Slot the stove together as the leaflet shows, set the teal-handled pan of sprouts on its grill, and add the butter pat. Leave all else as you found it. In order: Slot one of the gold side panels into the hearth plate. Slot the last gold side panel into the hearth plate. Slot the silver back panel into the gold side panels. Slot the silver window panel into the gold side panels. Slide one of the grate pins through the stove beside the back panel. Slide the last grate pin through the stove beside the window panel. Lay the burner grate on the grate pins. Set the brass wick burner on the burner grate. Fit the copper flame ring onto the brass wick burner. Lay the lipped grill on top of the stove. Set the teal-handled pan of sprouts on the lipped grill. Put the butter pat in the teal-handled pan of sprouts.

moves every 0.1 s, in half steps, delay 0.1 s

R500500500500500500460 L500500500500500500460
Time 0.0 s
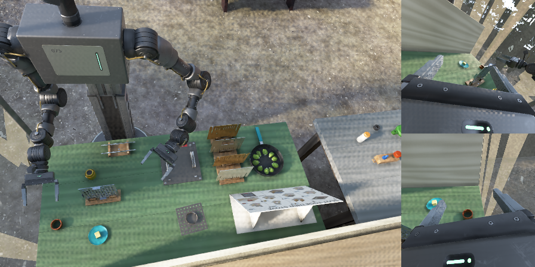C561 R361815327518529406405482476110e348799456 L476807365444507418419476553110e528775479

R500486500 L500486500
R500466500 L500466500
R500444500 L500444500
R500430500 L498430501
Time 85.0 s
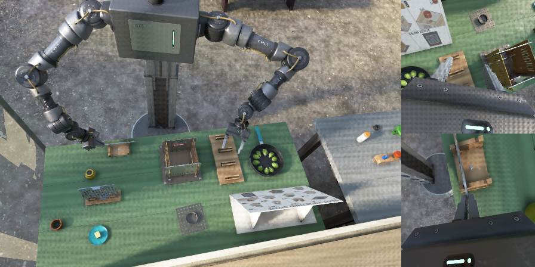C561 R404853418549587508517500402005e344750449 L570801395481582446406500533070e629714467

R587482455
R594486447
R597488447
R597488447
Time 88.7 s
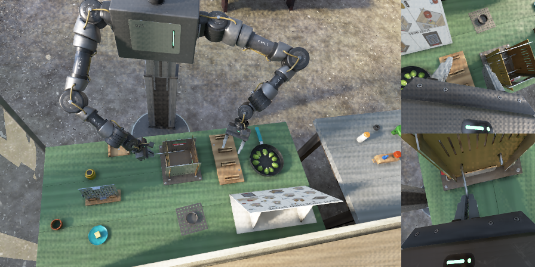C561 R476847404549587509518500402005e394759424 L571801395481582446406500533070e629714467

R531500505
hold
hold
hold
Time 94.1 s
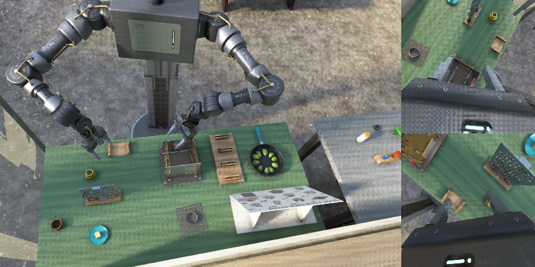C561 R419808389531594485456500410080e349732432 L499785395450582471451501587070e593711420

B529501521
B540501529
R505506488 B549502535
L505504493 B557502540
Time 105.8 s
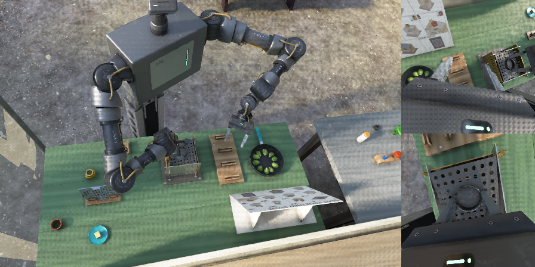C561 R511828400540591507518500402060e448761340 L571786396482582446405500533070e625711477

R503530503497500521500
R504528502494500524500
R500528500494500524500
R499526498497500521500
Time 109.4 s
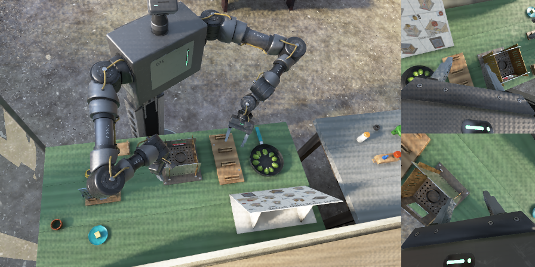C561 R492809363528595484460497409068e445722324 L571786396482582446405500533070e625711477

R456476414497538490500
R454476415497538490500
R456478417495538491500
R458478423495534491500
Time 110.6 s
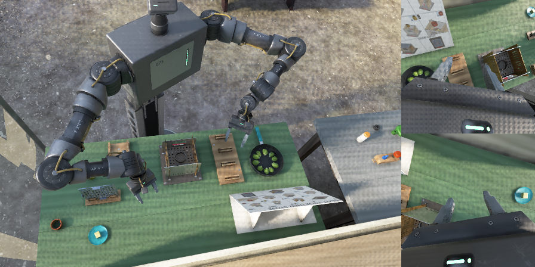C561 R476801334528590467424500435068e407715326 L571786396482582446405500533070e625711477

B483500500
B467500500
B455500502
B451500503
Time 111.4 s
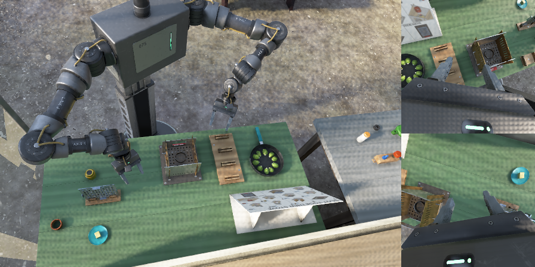C561 R458800355528590467424500435068e391715345 L553784418482582445405501533070e609711496

hold
hold
hold
hold
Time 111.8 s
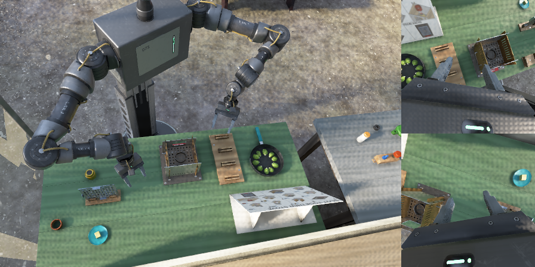C561 R461802352527591468424500435068e392715345 L556786415482582446405500532070e609711497

hold
hold
hold
hold
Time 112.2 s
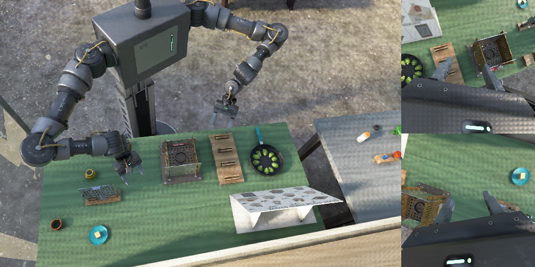C561 R460801353528590467424500435068e391715345 L554785416482582446405501533070e609711497

hold
R489512515503508497500
R482528526508516494500
R474546535511524491500
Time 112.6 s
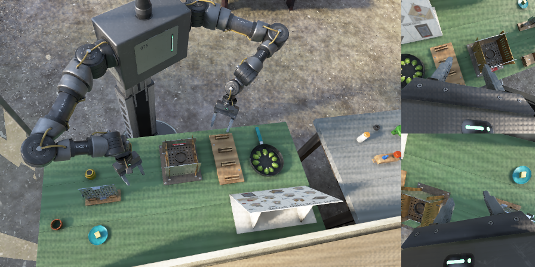C561 R458804355528591468421503439068e390717346 L554785416482582446405501533070e609711497

R468554540512530490500
R458558543511534491500
R451554544509536492500
R446548541508538494500
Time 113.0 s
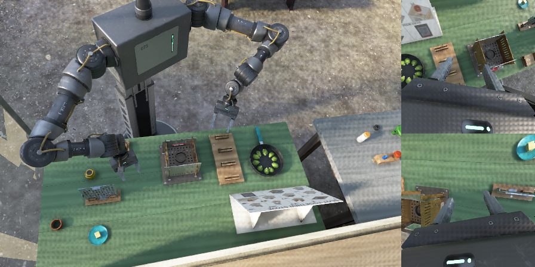C561 R452813362527591469411511455068e386723348 L555786415482582446405500533070e609711497

R440546540506538495500
R436542536506538498500
R430540535506538500500
R425534532504538502500
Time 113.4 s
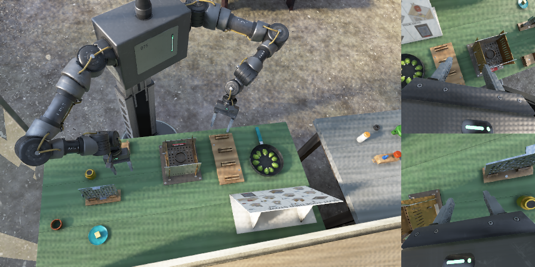C561 R439823371519592466402515484068e377731354 L555786415482582446405500533070e609711497

R421530533501538504500
R414526531500538506500
R409522532499538508500
R405518531498536510500
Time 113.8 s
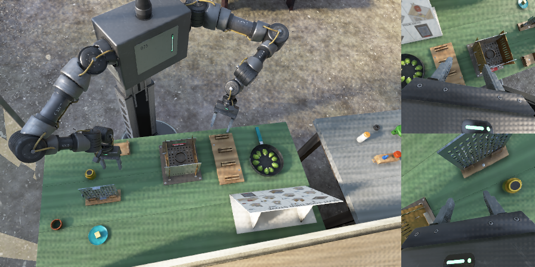C561 R424828376509593464401512506068e371733358 L555786415482582446405500533070e609711497

R405514531496536511500
R404510529495534512500e461498531
R407506526496532514500
R419502525496526514500
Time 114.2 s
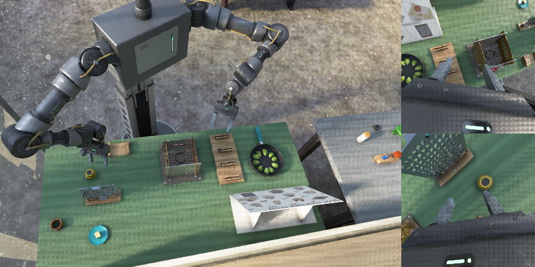C561 R406831382492592461405505530068e364734363 L555786415482582446405500533070e609711497

R442500518496520508500
R469500510
R488500502500504503500
hold
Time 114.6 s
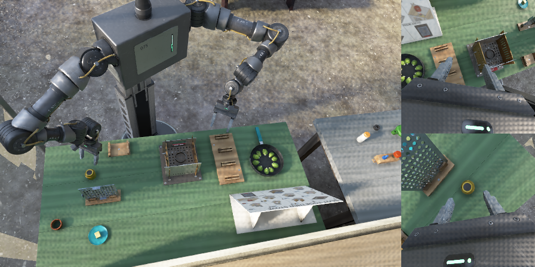C561 R396831385483591461409500541068e360733366 L555786415482582446405501533070e609711497

hold
hold
R496516493
R494534481e517506489
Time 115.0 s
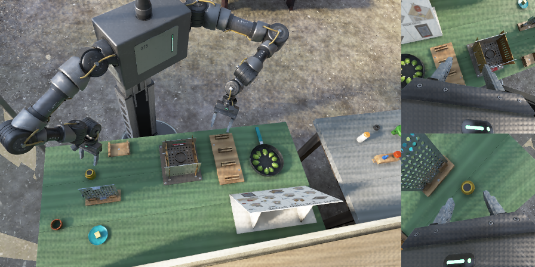C561 R396831385483590461409500541068e360733366 L555786415482582446405501533070e609711497

R490552469e524508485
R489560462
R488564468
R491560477
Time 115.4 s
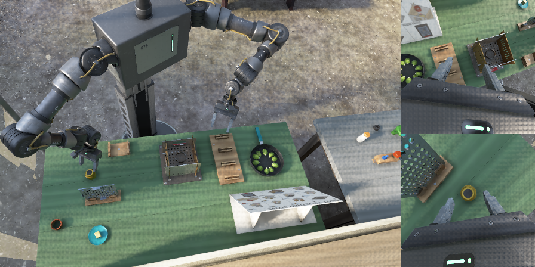C561 R394841379482590461409500541068e363735364 L555786415482582446405500533070e609711497

R495554488
R498546494
R500530500
hold
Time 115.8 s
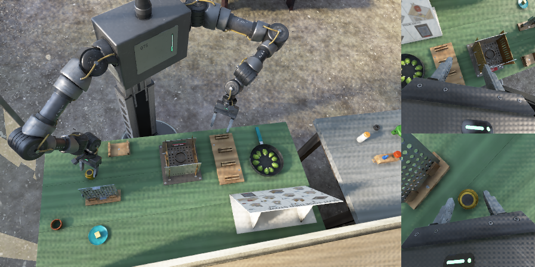C561 R393852376482591461409500541068e368741364 L555786415482582446405501533070e609711497

hold
R500498500500500500460
R500498500500500500460
R500500500500500500460
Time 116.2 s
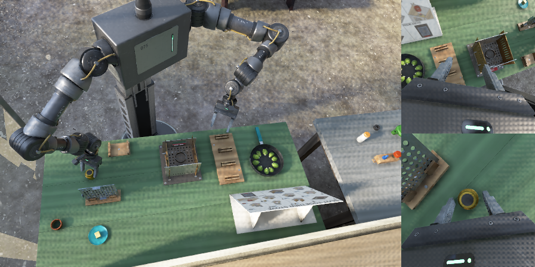C561 R393852376482591461409500541058e368742364 L555786415482582446405501533070e609711497

R500500500500500500460
R500500500500500500490
R500500500500500500490
R500500500500500500490
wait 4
R503476500500498500500
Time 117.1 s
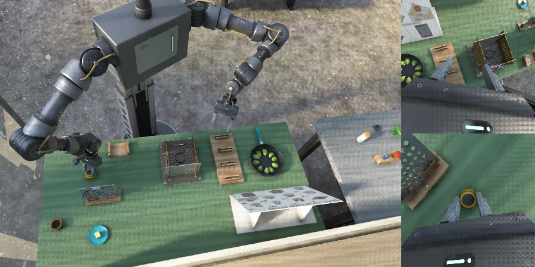C561 R393852376482591461409500541037e368742364 L555786415482582446405500533070e609711497

R510452499500494500500
R531440497500484500500
R551446496500472500500e489480499
R569454494500462500500
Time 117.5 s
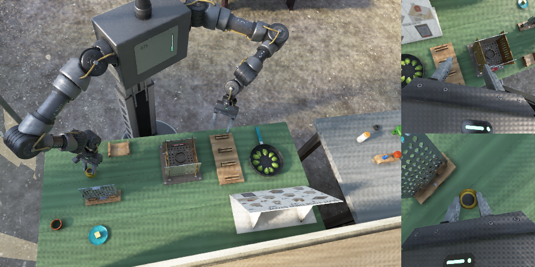C561 R396844376485591460406500534037e365737364 L554786415482582446405501533070e609711497

R574458492500460500500e501500502
R579462491499458498500e506504500
R579462494499458498500e512506498
R579462494499458498500e515500490
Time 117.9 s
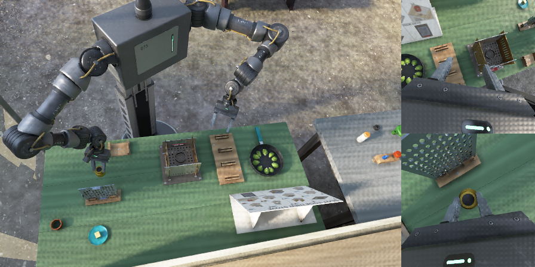C561 R411836375496591458400499508037e365736363 L555786415482582446405500533070e609711497

R581462494499458498500e524492479
R581464494499458498500e544474460
R583462495500458500500e571468442
R577462495500458500500e592462438
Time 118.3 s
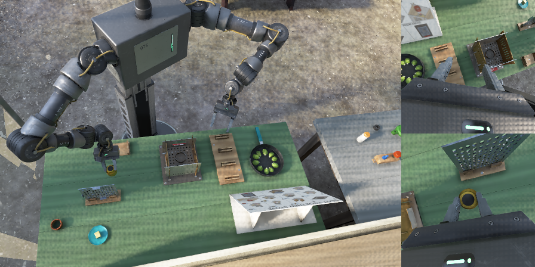C561 R429828374511590459403501476037e374733356 L554785416482582446405501533070e609711497

R573462496501458502500e599466440
R570464496500458503500e592474454
R570462496500458503500e575482468
R571464497498460501500
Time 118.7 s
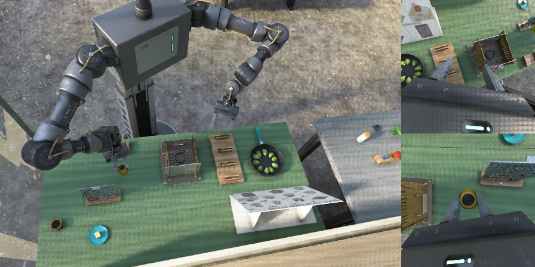C561 R443820373522591463414500449037e390728348 L555786415482582446405500533070e609711497

R574464498500460500500
R582464501500458500500
R590466510500458500500
R602468524500460500500
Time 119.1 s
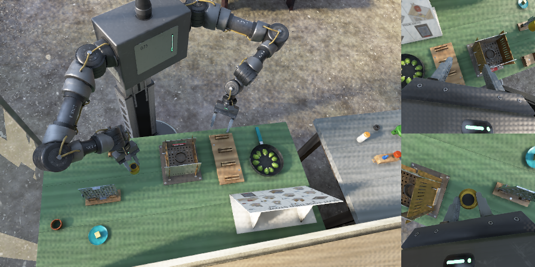C561 R457814373530591470429500430037e399724345 L554786415482582446405501533070e609711497

R611472535500464500500
R615480546500470500500e662476496
R613488553500474500500e668476512
R610494561500478500500
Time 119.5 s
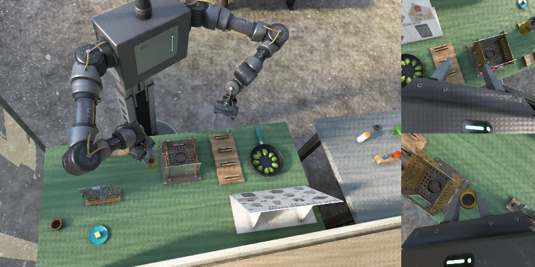C561 R478809380536591477447500415037e424719342 L555786415482582446405501533070e609711497

R604498564500482500500
R603500565500484500500
R601504564499484498500
R588522554500486500500
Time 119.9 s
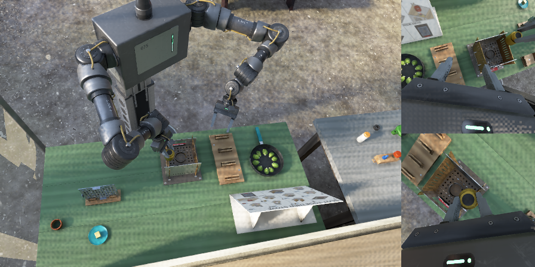C561 R499809392538591482459499409037e455717349 L555786415482582446405500533070e609711497

R569542544502490499500e547540534
R540562526502494499500e514558522
R520570512e493562511
R504568502
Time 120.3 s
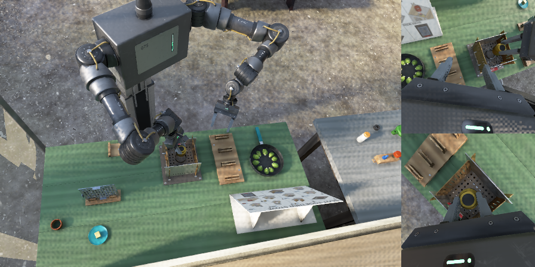C561 R511818400539591485464500407037e467724356 L555786416482582446405500533070e609711497

R499558498
R496536498
hold
hold
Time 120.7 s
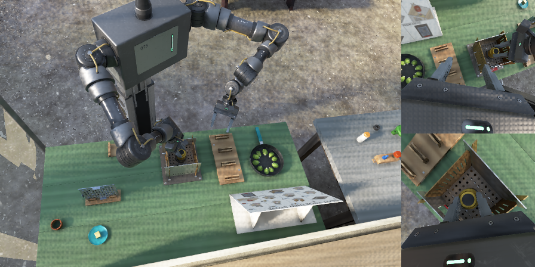C561 R512828400540591485464500407037e464734357 L555786415482582446405501533070e609711497

hold
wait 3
R500502500
R500506500
R498510501
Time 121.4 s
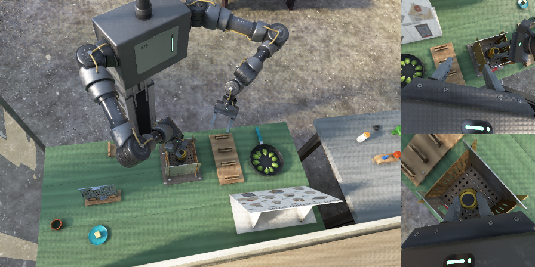C561 R512828400540591485464500407037e463734357 L555786415482582446405500533070e609711497

R498512501
R498512501
R500512500
R500512500
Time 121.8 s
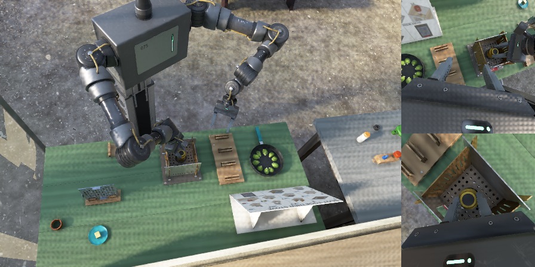C561 R512830400540591485464500407037e462736357 L555786415482582446405500533070e609711497

R500512500
R500510500
R498510501
R498512501
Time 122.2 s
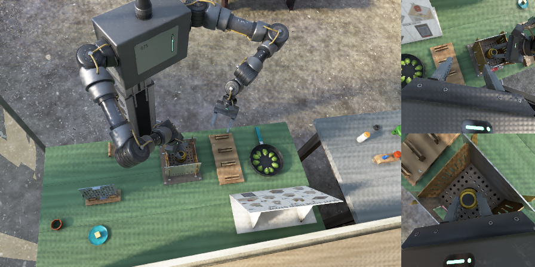C561 R512833400540591485464500407037e462738358 L555786415482582446405500533070e609711497

R500510500
hold
R500500500
hold
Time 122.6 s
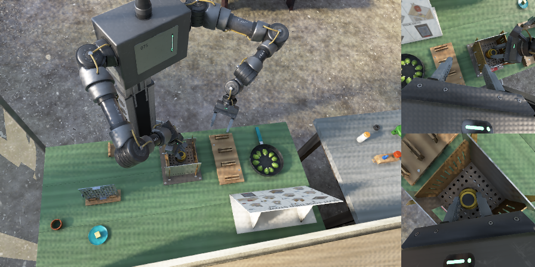C561 R512834400540590485464500407037e461739358 L554785416482582446405501533070e609711497

hold
hold
hold
hold
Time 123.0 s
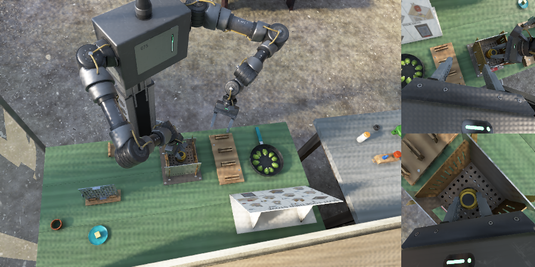C561 R512834400540591485465500407037e461739358 L555786415482582446405500533070e609711497

R500500500500500500514
hold
R500498500
hold
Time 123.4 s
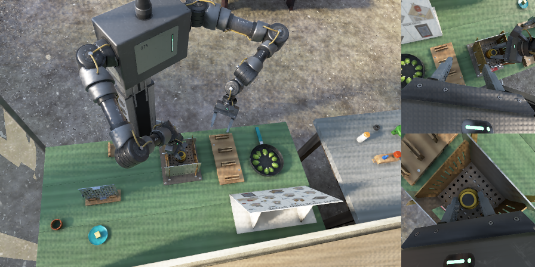C561 R512834400540591485464500407051e461739358 L555786415482582446405500533070e609711497

hold
hold
R500476500
R499450498500500500528
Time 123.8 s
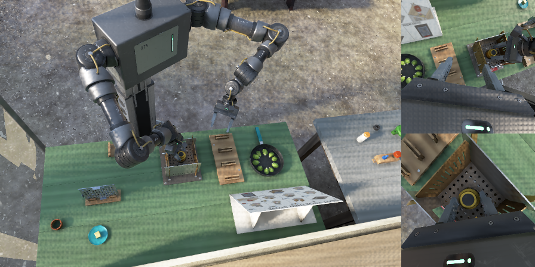C561 R512834400540590485465500407051e461739358 L555786415482582446405500533070e609711497

R493434495
R480434488500502500500
R451440473500506500500
R423450458500510500500e450452463
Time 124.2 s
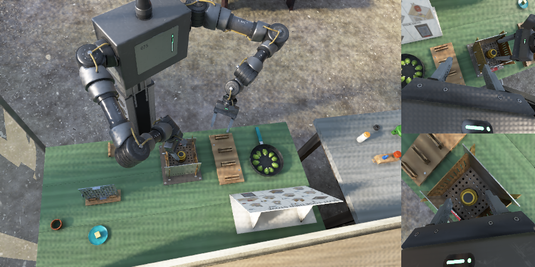C561 R510823399540590485464500407079e462731355 L555786415482582446405500533070e609711497

R405462447500514500500
R397472441500518500500
R394484440500526500500
R393494442500530500500
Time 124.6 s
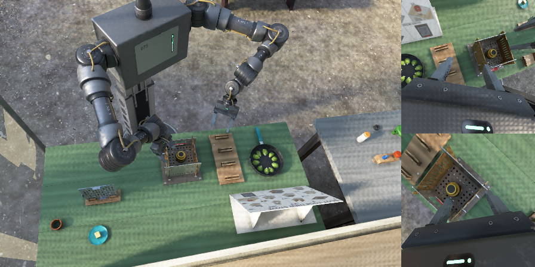C561 R493815390539590481456500410079e448723347 L555786415482582446405500533070e609711497

R393498439498534501500
R390500439500534503500e369492482
R390500439501534502500e350488493
R393500439500534500500e334494505
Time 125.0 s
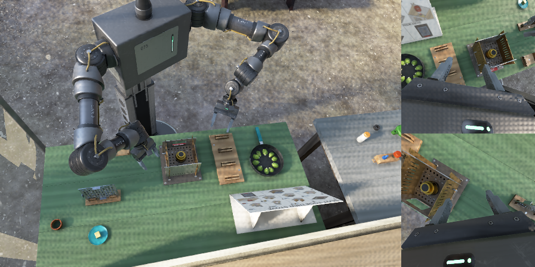C561 R472814378533590473438500422079e425722342 L555786415482582446405500533070e609711497

R390502439500534500500e325494523
R391500440500534500500
R391500440500534500500
R391498440500534500500
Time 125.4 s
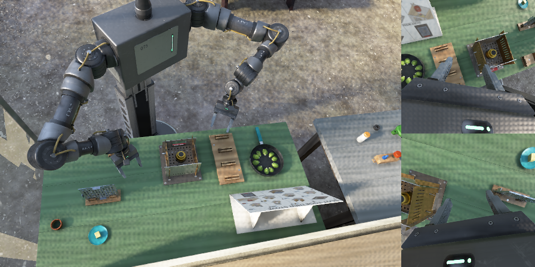C561 R451814366526591467421500438079e392720346 L554786415482582446405500533070e609711497

R391500440498534501500
R393498442498534501500
R393500442500534500500
R390500439499534498500
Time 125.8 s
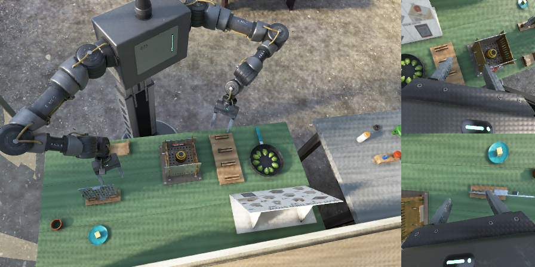C561 R430814354517591462409500458079e365716357 L554785415482582446405500533070e609711497

R391500440499534498500
R393500442500534500500
R393504442500534500500
R391510443500532500500
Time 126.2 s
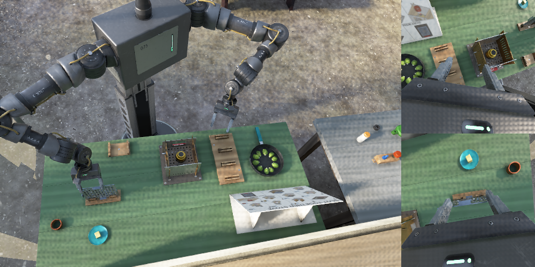C561 R408814342509591459402500480079e350711370 L554785415482582446405501533070e609711497

R394520443498530501500
R398534445498528501500
R402550449500524500500
R410564453500520500500
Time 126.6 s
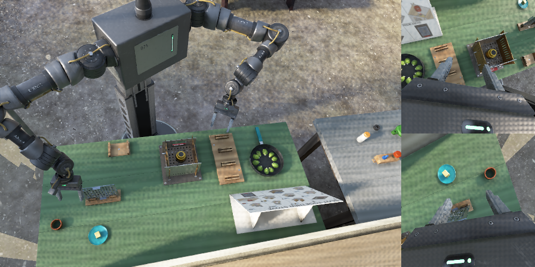C561 R387818331500591458400500501079e345709376 L555786416482582446405500533070e609711497

R421574457500514500500
R432580463498510501500
R447568472498506501500
R463552481500504500500
